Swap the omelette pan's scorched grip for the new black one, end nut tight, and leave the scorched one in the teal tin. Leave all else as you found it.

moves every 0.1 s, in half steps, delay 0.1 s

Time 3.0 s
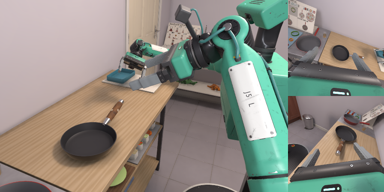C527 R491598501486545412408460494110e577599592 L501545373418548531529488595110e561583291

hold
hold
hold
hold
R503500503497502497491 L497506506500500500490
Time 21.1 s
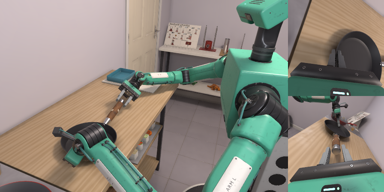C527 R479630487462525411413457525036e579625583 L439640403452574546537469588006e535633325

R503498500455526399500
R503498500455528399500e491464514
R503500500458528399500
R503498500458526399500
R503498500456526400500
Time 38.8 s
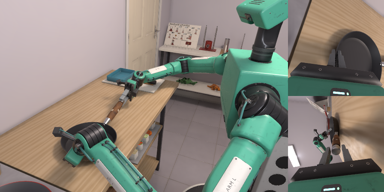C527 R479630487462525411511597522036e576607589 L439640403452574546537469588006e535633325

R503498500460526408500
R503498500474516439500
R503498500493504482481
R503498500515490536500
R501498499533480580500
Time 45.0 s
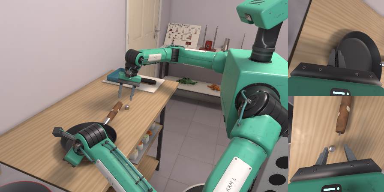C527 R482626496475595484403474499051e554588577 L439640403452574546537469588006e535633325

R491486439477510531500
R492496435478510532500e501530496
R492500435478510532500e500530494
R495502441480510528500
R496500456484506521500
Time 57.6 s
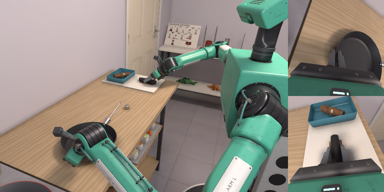C527 R512641591431566529539500592030e636585606 L439640403451574546537469588006e535633325

R500476497503494500500
R497464489506488500500
R495458474508482500500
R489462457513476502500
R482472442513470502500
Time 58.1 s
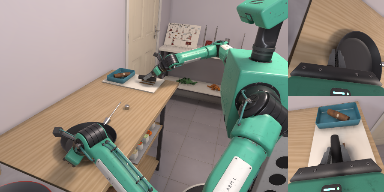C527 R511633587427564524527495596030e637584606 L439640403451574546537469588006e535633325

R478480432514466500500
R478484429516466502500e470506504
R480484428516466502500
R480484428517466500500
R480486428516464499500
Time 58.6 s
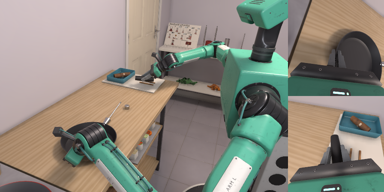C527 R505629568422562510497481598030e630586606 L439640403451574546537469588006e535633325

R480486428514464500500
R480486428514464500500
R481486426516466502500
R481484429517466500500
R481484429517464500500
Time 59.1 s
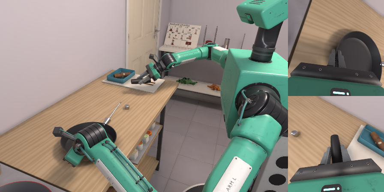C527 R499626550422562493467468589030e619589606 L439640403451574546537469588006e535633325

R480486428516464502500e444500494
R481488426514466500500
R483486428514466500500
R484488429517466500500
R484486429517464500500
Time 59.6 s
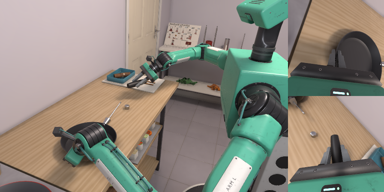C527 R494623531426564478442456568030e605590604 L439640403451574546537469588006e535633325

R484486429516464499500
R483488430514466500500
R484490432516466502500
R484498435516468502500e437494478
R484506440514470500500e437490475
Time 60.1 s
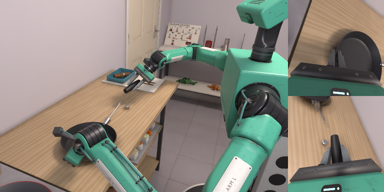C527 R489622513435568465424449540030e589589599 L439640403451574546537469588006e535633325

R484512446511474500500
R486516455510476502500
R491514467508482500500
R496508479506488500500
R499502490
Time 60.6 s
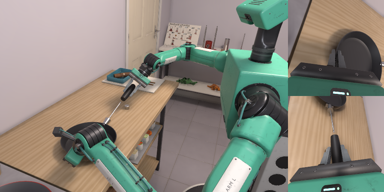C527 R485625502443571460418446521030e578589595 L439640403451574546537469588006e535633325

R501500496500498500500
hold
R503498500
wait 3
R503498503
hold
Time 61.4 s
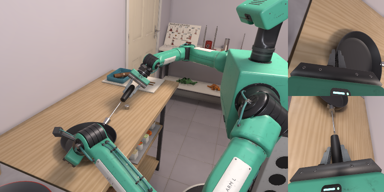C527 R485626502443571459418446520030e578589595 L439640403451574546537469588006e535633325

hold
hold
R500498497
R497500494
R496502490
R495504486
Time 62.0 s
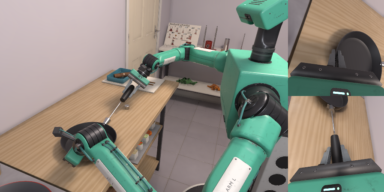C527 R484626501443571459418446520030e577589594 L439640403451574546537469588006e535633325

R492504483499500501500
R492504483
R493502482
R495502480
R496500484501498501500
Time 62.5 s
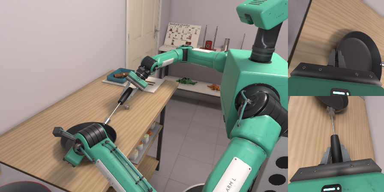C527 R482627496443571459418446520030e572591591 L439640403451574546537469588006e535633325

R499500490
R500498494500500500500
hold
hold
hold
R499500493
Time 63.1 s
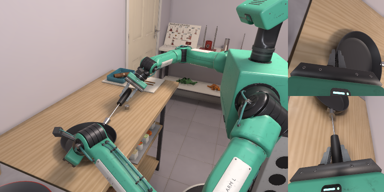C527 R481628495443571459418446520030e571591590 L439640403451574546537469588006e535633325

R493504479
R486510460
R478512446
R474516436e445512455
R473516432e444510451
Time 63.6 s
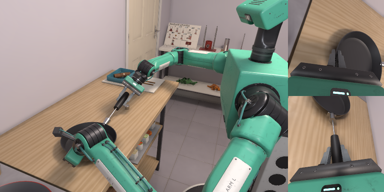C527 R476631484443571459418446520030e562594583 L439640403451574546537469588006e535633325

R475514435
R478514440
R484512455
R488508467
R495502480
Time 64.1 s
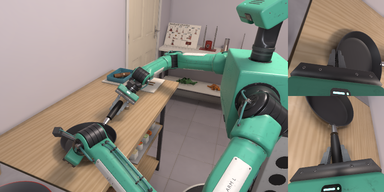C527 R471635470443571459418446520030e551597572 L439640403451574546537469588006e535633325

R499500490500500500520
R501500496
hold
R501498501499500501500
hold
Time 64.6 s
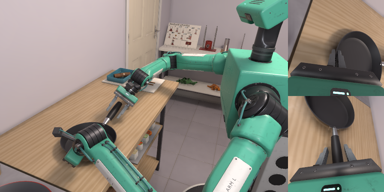C527 R470635469443571459418446520050e550597571 L439640402451574546537469588006e535633325

R503498503
hold
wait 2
R508490506503498497500
R517478512506498494500
R525464523511496489500
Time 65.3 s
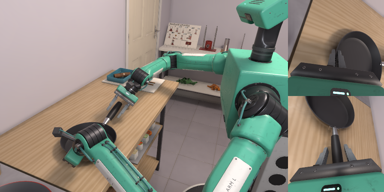C527 R471633470445573459417447518050e550595572 L439640402451574546537469588006e535633325

R532458533514496483500
R532460547519494479500
R530472557522492476500
R526482567523492472500
R522490571524492471500
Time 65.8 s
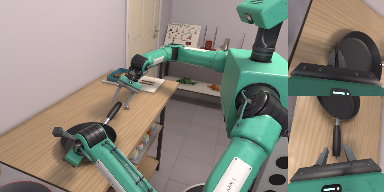C527 R478626480459586469409459507050e552585575 L439640402451574546537469588006e535633325

R520494570526492472500
R522500568524492473496
R522512560524492473500e496476496 Le496500504
R522528551522492473500
R519542540522492476500
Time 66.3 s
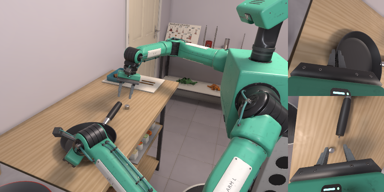C527 R484628498487598489401486492046e552576575 L439640402451574546537469588006e535633325

R518548533520494478500
R514538523514496483500
R510524516510496490500
R506512509504498496500
hold
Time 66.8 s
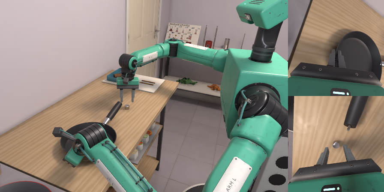C527 R486636504500600500401500487046e550578573 L439640402451574546537469588006e535633325

hold
hold
R503504500
R501512501
R501524501
R500532500501500501500
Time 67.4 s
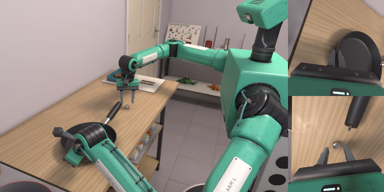C527 R486639504500600500401500488046e549579573 L439640402451574546537469588006e535633325

R500532500
R501526501
R503518503
R501512501
R501504501
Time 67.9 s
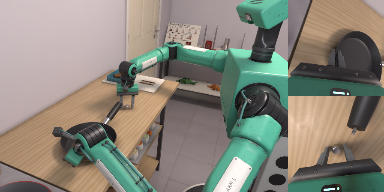C527 R486646504500600501401500487046e549582572 L439640402451574546537469588006e535633325

hold
R501498501500500500460
R501498501500500500460
R503498500500500500464
hold
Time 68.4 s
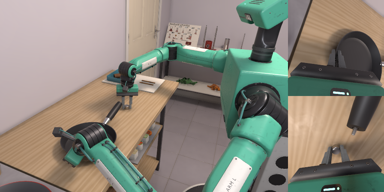C527 R486646504500600501401500487026e549582572 L439640402451574546537469588006e535633325

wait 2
R501492501494500503500
R500482500490498507500
R499474496481496512500
R497472491474492517500
R497476491470492518500
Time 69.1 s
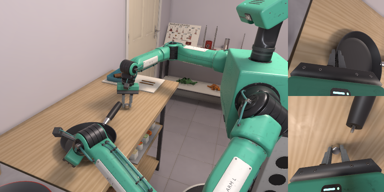C527 R485642503494599491401493486025e554583577 L439640402451574546537469588006e535633325

R496480490469492519500
R497484489467492521500
R497484489467490524500
R496484490467490524500e543530530
R495484489467492521500e538528525 Le497506508
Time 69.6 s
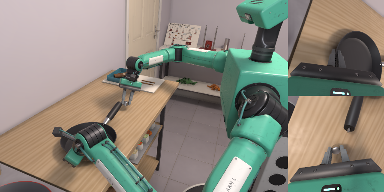C527 R484638500478590463406470483025e565590586 L439640402451574546537469588006e536632325

R496482487467492521500
R497484489467492521500
R497482491466492522500
R499482490466492522500
R499480490467492521500
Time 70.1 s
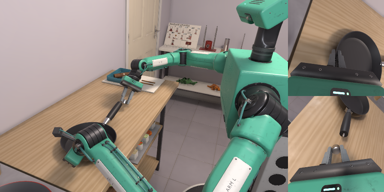C527 R482634497466569436415449489025e575600591 L439640402451574546537469588006e536633325

R499480490469490522500
R497480491469490522500
R499482490467492521500
R497486486467492521500
R497490483470492518500
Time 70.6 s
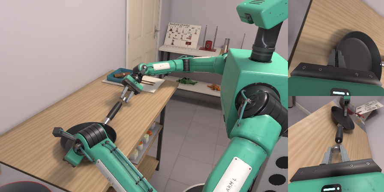C527 R482629494462541417427432500025e581614590 L439640402451574546537469588006e536633325

R496492484477494514500
R497496489486496511500
R500498494493498507500
hold
hold
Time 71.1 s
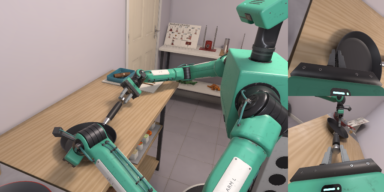C527 R480628491462524411434425508025e582622586 L439640402451574546537469588006e535633325

R500498497
R499500496
R497500491
R497502489501498499500
R496502487
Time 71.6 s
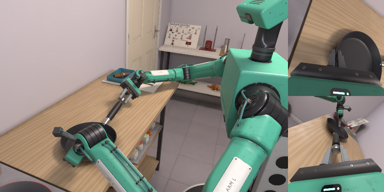C527 R480629490462525411434426508025e581622585 L439640403451574546537469588006e535633325

R496502487
R497500489
R499500493497502494500
R501500496482510462500e491484503
R501500496467520426500
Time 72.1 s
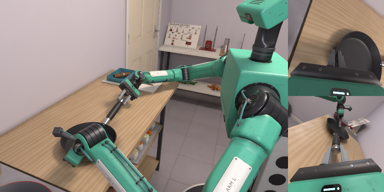C527 R479629488463525411430429509026e579621585 L439640402451574546537469588006e535633325

R501500496462526406500
R501500496458526402500
R501500496458528402500
R501500496459528400500
R501500496459526400500e483456508
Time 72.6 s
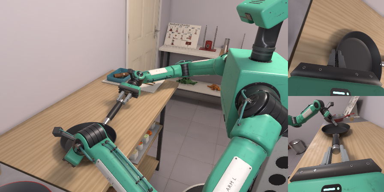C527 R479629488463524410409510541025e577613588 L439640402451574546537470588006e536633325

R501500496458526402500
R501500496459528400500
R501500496459528400500
R501500496460526402500
R501500496459526403500
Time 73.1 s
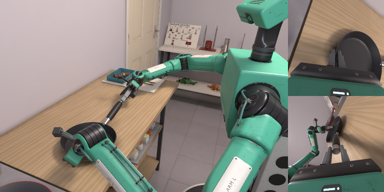C527 R479629488463524411466586538025e575602590 L439640402451574546537469588006e535633325

R501500496458526402500
R501500496459526400500
R501500496459526400500
R501500496462526409500
R501500496475516440500
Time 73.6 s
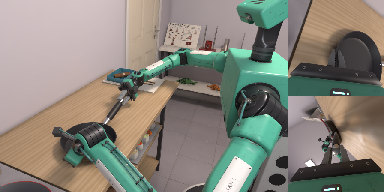C527 R478629488463524411552586502025e572592591 L439640402451574546537469588006e535633325

R501500496490506476500
R501500496497502494500
hold
R501500496503498506510
R501500496516488540500e496510496
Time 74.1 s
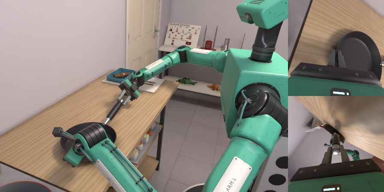C527 R479629488462524411566575493025e572591591 L439640402451574546537469588006e536633325

R501500496533480577500
R501498499541474597500
R503498503541474600500
R503498503541474600500
R501498501541474600500
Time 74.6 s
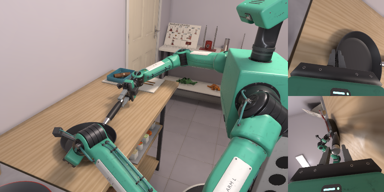C527 R478630487463524411499596527035e574600590 L439640402451574546537469588006e536633325

R503496500542472601500
R503498500544472600500
R503498500541474600500
R503498500540474598500e506540489
R501498501541472600500
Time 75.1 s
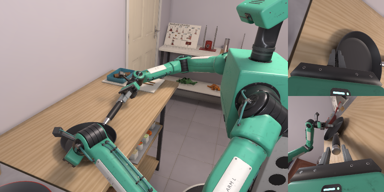C527 R478630487463525411421543545035e577611588 L439640402451574546537469588006e535633325

R501496501544472600500
R501498499541474600500
R503498500541474600500
R503500500541472600500e504536485
R503498500542472601500
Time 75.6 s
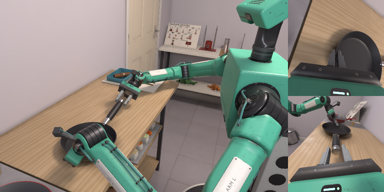C527 R478630487462525411416449521035e579621585 L439640402451574546537469588006e535633325

R501498499541474600500
R503498500542474598500
R501498501542474598500
R501498501540474592500e500526483
R503498503526482561500
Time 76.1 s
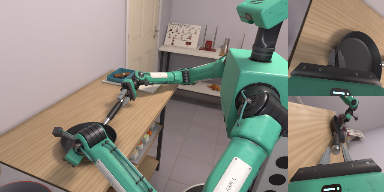C527 R478630487462525411488403478035e580629580 L439640402451574546537469588006e535633325

R504496504508494520481
R504498501485510467500
R503498500467522423500
R503498500459526403500
R501498501458528399500e491466517
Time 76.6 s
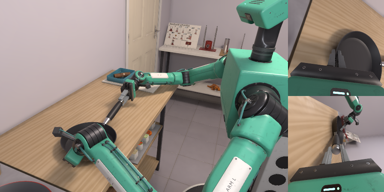C527 R479630487463525411471405486026e580626582 L439640403451574546537469588006e535633325

R501498501458528399500
R503498500456528400500
R503498500458528402500
R503498500458528402500e490462513
R503498500456528400500
